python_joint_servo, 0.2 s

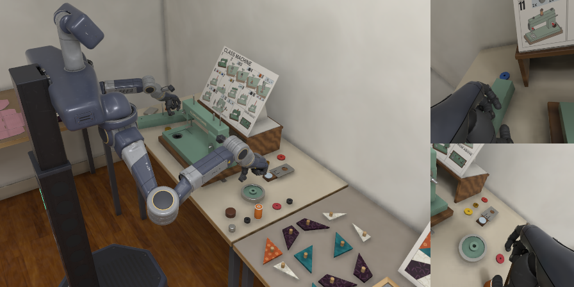R joints -97 -66 100 94 74 -61 -2, 501 -377 953, 3 11 -99, 99 16 5, 32, tips 16 14 108, 16 79 109, 7 44 74, -10 40 66, -21 39 59. L joints 70 57 -90 89 34 -56 63, 561 338 857, 14 -25 -96, -85 -53 1, 17, tips 17 -24 106, 17 -68 107, 6 -43 73, -10 -40 65, -22 -39 59. Torso joints 590. Base. Camera -243 -1283 1879, 45 70 -56, 84 -54 1
right.servo_j([-1.693, -1.156, 1.754, 1.640, 1.289, -1.072, -0.036])
right.gripper.move(0.032)
right.move_thumb(0.016, 0.014, 0.108)
right.move_index(0.016, 0.079, 0.109)
right.move_middle(0.007, 0.044, 0.074)
right.move_ring(-0.010, 0.040, 0.066)
right.move_little(-0.021, 0.039, 0.059)
left.servo_j([1.225, 0.990, -1.571, 1.545, 0.597, -0.970, 1.107])
left.gripper.move(0.017)
left.move_thumb(0.017, -0.024, 0.106)
left.move_index(0.017, -0.068, 0.107)
left.move_middle(0.006, -0.043, 0.073)
left.move_ring(-0.010, -0.040, 0.065)
left.move_little(-0.022, -0.039, 0.059)
torso.move(0.590)
base.move(0.000, 0.000, 0.000)

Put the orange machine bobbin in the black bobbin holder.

right.servo_j([-1.692, -1.154, 1.752, 1.640, 1.288, -1.070, -0.037])
right.move_thumb(0.015, 0.014, 0.108)
right.move_ring(-0.010, 0.040, 0.065)
right.move_little(-0.022, 0.039, 0.059)
left.servo_j([1.210, 1.047, -1.545, 1.391, 0.710, -0.884, 0.973])
left.gripper.move(0.019)
left.move_thumb(0.017, -0.023, 0.106)
left.move_index(0.017, -0.070, 0.107)
left.move_middle(0.006, -0.043, 0.075)
left.move_ring(-0.010, -0.041, 0.066)
left.move_little(-0.022, -0.039, 0.060)
torso.move(0.592)
